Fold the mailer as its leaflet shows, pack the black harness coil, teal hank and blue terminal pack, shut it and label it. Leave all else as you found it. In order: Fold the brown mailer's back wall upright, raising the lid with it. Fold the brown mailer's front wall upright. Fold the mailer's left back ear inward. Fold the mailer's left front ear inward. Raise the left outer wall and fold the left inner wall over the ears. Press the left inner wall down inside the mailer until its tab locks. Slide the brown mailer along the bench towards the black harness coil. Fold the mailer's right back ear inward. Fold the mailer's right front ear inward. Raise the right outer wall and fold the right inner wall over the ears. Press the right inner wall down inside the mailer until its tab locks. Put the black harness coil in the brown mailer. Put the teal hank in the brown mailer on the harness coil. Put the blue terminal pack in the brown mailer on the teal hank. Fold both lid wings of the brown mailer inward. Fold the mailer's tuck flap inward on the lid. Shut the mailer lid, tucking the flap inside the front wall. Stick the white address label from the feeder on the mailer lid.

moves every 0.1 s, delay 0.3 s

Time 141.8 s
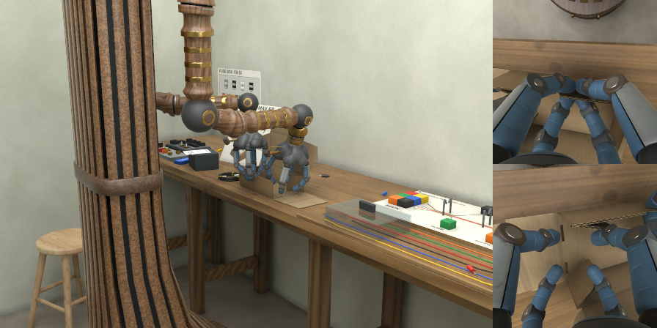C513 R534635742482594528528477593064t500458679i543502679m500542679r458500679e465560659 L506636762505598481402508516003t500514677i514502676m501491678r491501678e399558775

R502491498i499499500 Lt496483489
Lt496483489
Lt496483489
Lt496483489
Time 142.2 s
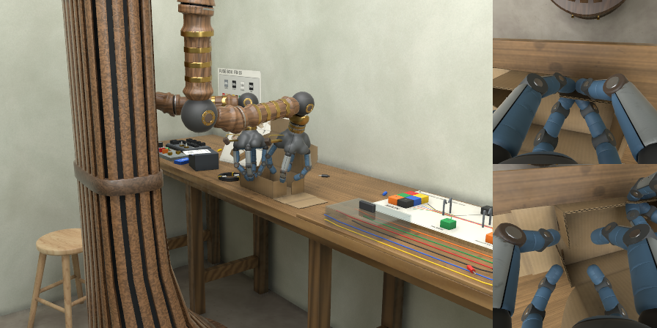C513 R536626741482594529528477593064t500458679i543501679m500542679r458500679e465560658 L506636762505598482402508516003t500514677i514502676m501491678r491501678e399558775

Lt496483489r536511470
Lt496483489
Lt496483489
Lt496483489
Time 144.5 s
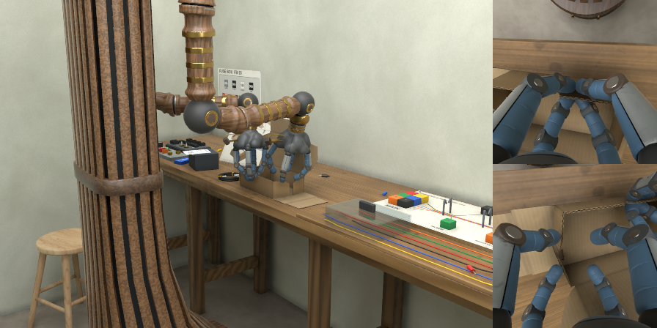C513 R536627741482594529528477593064t500458679i543500679m500542679r458500679e468560655 L506636762505598481402508516003t500514677i514502676m501491678r491501678e399558775

Re506500495 Lt496483489
Lt496483489
Lt496483489
Lt496483489
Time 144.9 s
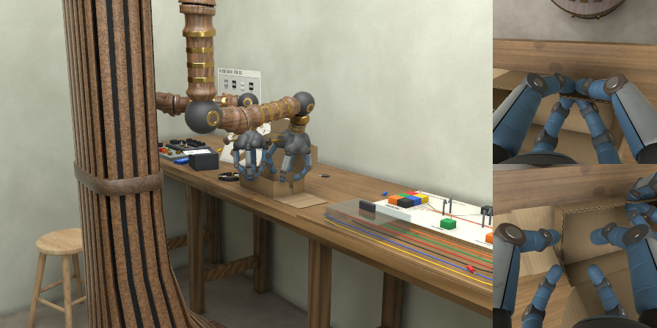C513 R536627741482594529528477593064t500458679i543500679m500542679r458500679e469560654 L506636762505598481402508516003t500514677i514502676m501491678r491501678e399558775

Re505501497 Lt496483489
Lt496483489
Lt496483489
Lt496483489
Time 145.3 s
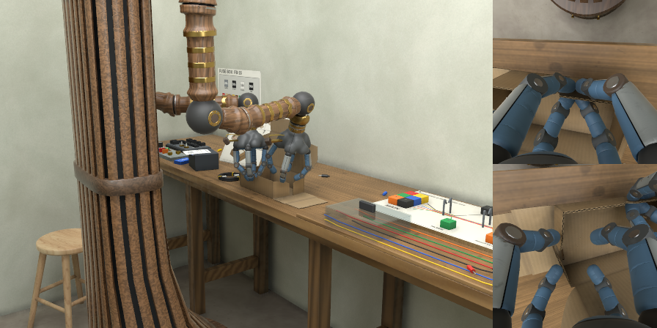C513 R536627741482594528528477593064t500458679i543500679m500542679r458500679e470560653 L506636762505598481402508516003t500514677i514502676m501491678r491501678e399558775

Re504500497 Lt496483489
Lt496483489
Lt496483489
Lt496483489
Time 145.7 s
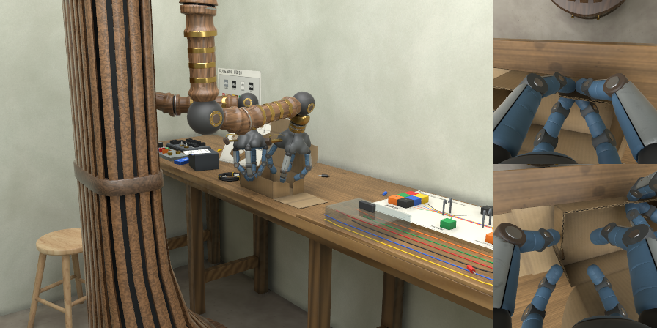C513 R536627741482594529528477593064t500458679i543500679m500542679r458500679e471560652 L506636762505598481402508516003t500514677i514502676m501491678r491501678e399558775

Re504500497 Lt496483489
Lt496483489
Lt496483489
Lt496483489
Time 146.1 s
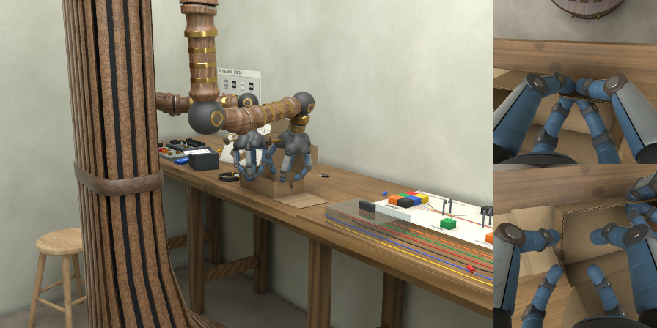C513 R536627741482594529528477593064t500458679i543500679m500542679r458500679e471560651 L506636762505598481402508516003t500514677i514502676m501491678r491501678e399558775

Re504500497 Lt496483489
Lt496483489
Lt496483490
Lt496483489
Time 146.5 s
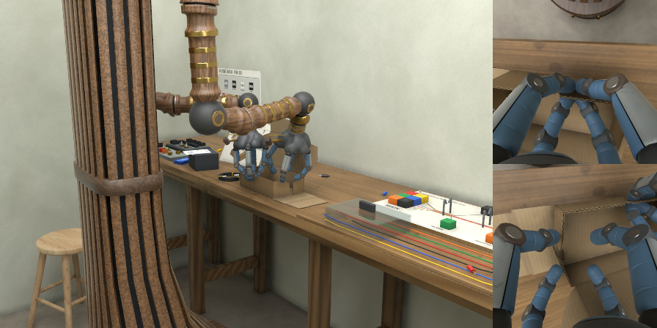C513 R536627741482594529528477593064t500458679i543500679m500542679r458500679e472560650 L506636762505598481402508516003t500514677i514502676m501491678r491501678e399558775

Re504500498 Lt496483489
Lt496483489
Lt496483489
Lt496483489
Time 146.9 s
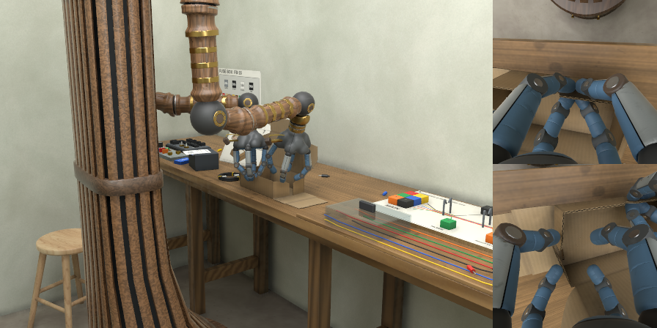C513 R536627741482594529528477593064t500458679i543500679m500542679r458500679e473560649 L506636762505598481402508516003t500514677i514502676m501491678r491501678e399558775

Re504499497 Lt496483489
Lt496483489
Lt496483489
Re504500498 Lt496483489
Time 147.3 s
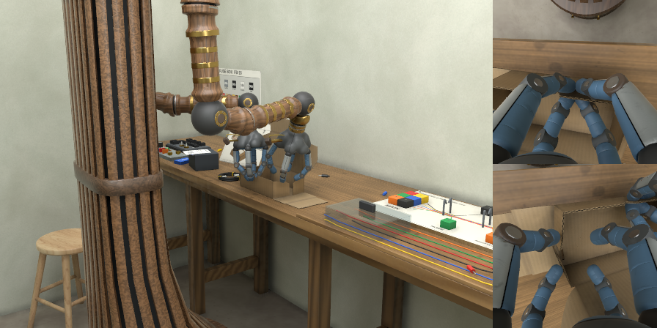C513 R536627741482594529528477593064t500458679i543500679m500542679r458500679e474560649 L506636762505598481402508516003t500514677i514502676m501491678r491501678e399558775

R500499499 Lt496483489
Lt496483489
Re504500498 Lt496483489
Lt496483489
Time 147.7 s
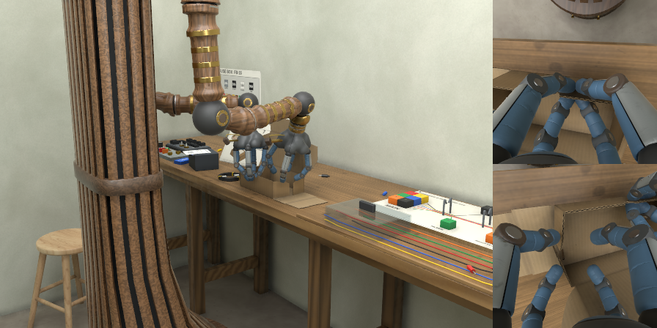C513 R536627741482594529528477593064t500458679i543500679m500542679r458500679e475560647 L506636762505598481402508516003t500514677i514502676m501491678r491501678e399558775

Lt496483489
Re504500497 Lt496483489
Lt496483489
R499499496501500498500t500503500i496500500m500497500r503500500 Lt496483489
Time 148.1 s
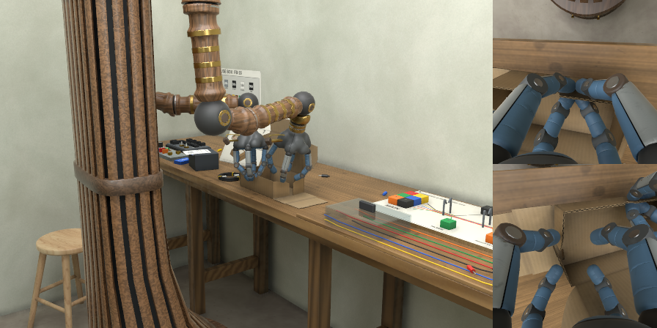C513 R536626741482594529528477593064t500458679i543500679m500542679r458500679e476560647 L506636762505598482402508516003t500514677i514502676m501491678r491501678e399558775

R500498482502500490500t500504499i495500499m500496499r505500499 Lt496483489
R498497470503500484500t500501500i499500500m500500501r501500500 Lt496483489
R496497464504500481500t500502499i498500499m500498499r502500499e487489435 Lt496483489
R496498461505501479500t500506498i493500498m500493498r507500498e474485437 Lt496483489
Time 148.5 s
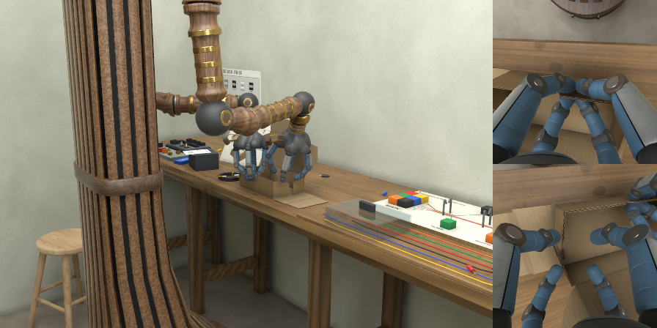C513 R537626738488595529527475593060t500460679i540500679m500540678r460500679e477560638 L506636762505598481402508516003t500514677i514502676m501491678r491501678e399558775

R496499459505501477500t500501500i498500500m500498500r502500500e463481440 Lt496483490
R494502462505501476500t500498501i501500501m500501501r498500501e456479449 L497503500t496483490
R493506467505503477500e457478457 L497501500t496483489
R492509473506504478500 L499498500499500501500t496482489
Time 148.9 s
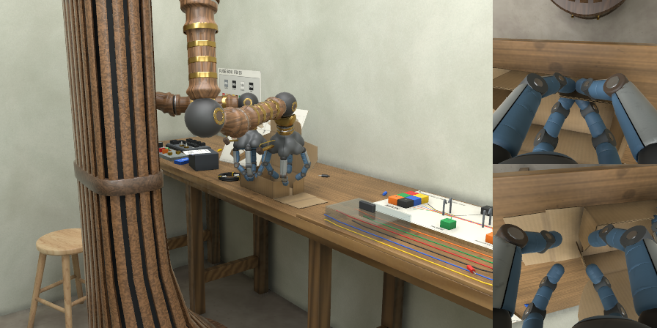C513 R536625723514593534519464591052t500464678i536500678m500536677r464500677e466553610 L506636761505598482402508516003t500514677i514502676m501491678r491501678e399558775

R492511480506504480500 L502494502498500503500t496482489
R493513483505504482500 L503491502497500505500t496482488i486486492m499530477r537510469
R494512487505504484500 L503492502497500505500t496481488
R495510491504503488500 L503493502497500505500t496482488i486486491m501531476
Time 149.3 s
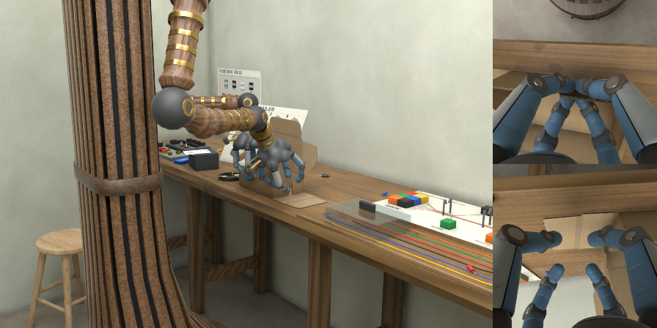C513 R534628710546580539508453588058t500461679i538500679m500538679r461500679e447544596 L505635762503598481402507516003t500514677i514502676m501492678r491501678e400558773

R496509492503503490500e467496517 L502493502497500505500t496482489
R497508492503503490500e467497521 L503493501498500505500t496482489
R496509493503503490500e465497527 L503494502498500505500t496482488
R500511497502502492500e472500532 L504493503497500505500t496482488m500532475
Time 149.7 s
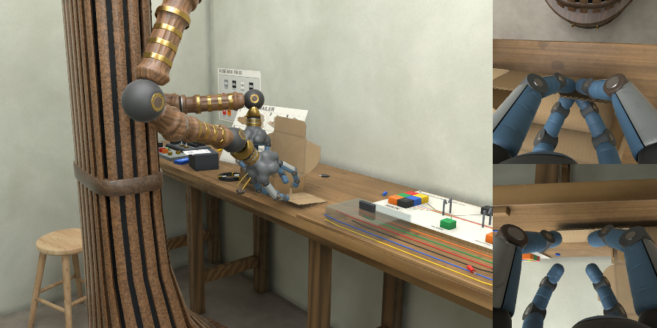C513 R533632704565564540502446584058t500461679i538500679m500538679r461500679e430541601 L507631763495597475401499516003t500514677i514502676m501491678r491501678e407560766

R507512502502502494500e481504535 L504491503496500506500t496482488
R514510507501501496500e498509526 L503492501497500506500t496482489
R518506511e514511511 L502494501498500505500t496482489
R520503512e523512502 L501496500t496482489
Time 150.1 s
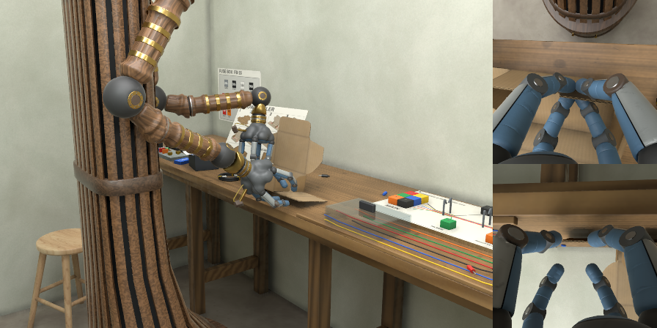C513 R533636703573555540498443582058t500461679i538500679m500538679r461500679e419542615 L508628764489595471402493516003t500514677i514502676m501491678r491501678e418560754

R520501513e525512500 Lt496482489i486486492
R517498512500500500500e522510500 L499501499t496482489
R515496510501500500500e519508499 L498502500501500498500t496482489
R511494506 L497506499504500495500t496482489m499533475
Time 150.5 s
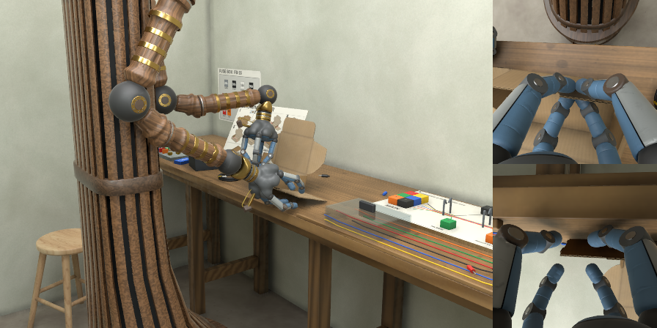C513 R542639708575553540497443582058t500461679i538500679m500538679r461500679e427547619 L509626764484593468402488516003t500514677i514502676m501491678r491501678e424559749

R506492502502499500500 L496511499506500492500t496482489m499533474
R503490500503499500500 L495514498506500490500t496482489
R502490499503499500500 L494515498506500489500t496482489
R503489498502499501500 L495514497505500491500t496482488
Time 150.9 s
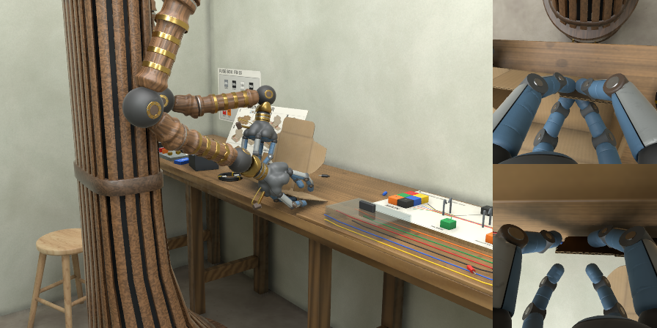C513 R548636712575552541496441581058t500461679i539500679m500538679r461500679e432549617 L509629764490596473402494516003t500514678i514502676m501491678r491501678e415560758

R503489498502499501500 L496513498504500493500t496481488m498533474r536510470
R503490498503499500500 L498510498t496481488i487486492
R504489498503499500500 L498507500501500499500t496482489
R502491500i497502499 L498505500t496482489m498534473
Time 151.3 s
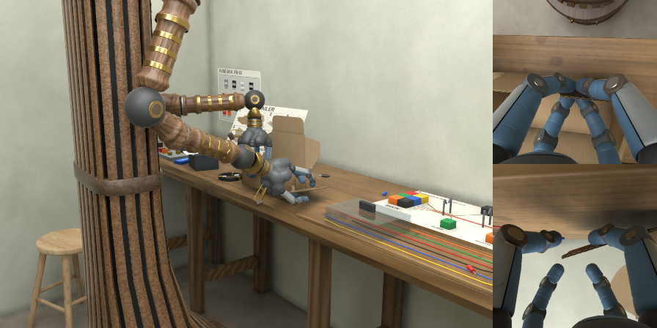C513 R549632711574551544496439579058t500461679i540499679m500538679r461500679e435548612 L508634763502598480402505516004t500515678i514502676m501492678r491501678e402558773

R500496500501500500500 Lt496482489
R500499500501500500500 Lt496482489
Ri497503499 Lt496482489
Rt500501500 Lt496482489
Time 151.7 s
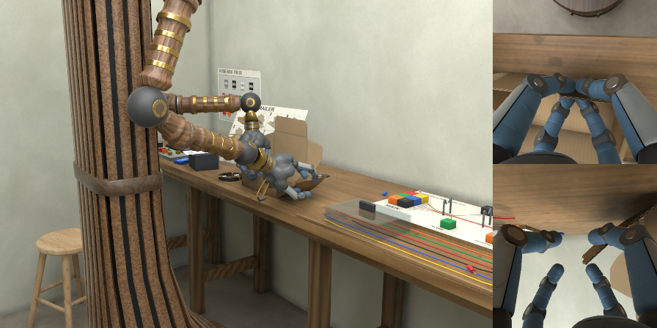C513 R551629711573550546495436577058t500461679i540499679m500538679r461500679e436547610 L508636763505598482402508516003t500514678i514502676m501491678r491501678e401558774

R499494502504500502500i498502500m500499500r501500500 Lt496482489
R498487506510498505500t500506498i491501497m500492497r508500497 Lt496482489m498534472
R498484509512496508500t500512495i481501493m500482493r518500493 Lt496482489
R497485510511495509500t500515493i477502489m500478490r522500490e531495472 Lt496482489r536511470
